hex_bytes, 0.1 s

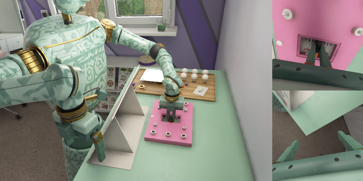R -169 417 375, 1 100 0, 85 0 -52, 110. L 131 672 772, -1 100 -2, 97 0 -25, 13. Base. Camera 700, -4 54 84, 100 7 0

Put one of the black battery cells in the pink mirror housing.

8008008008008008000008027FE817800800800FFF800800800
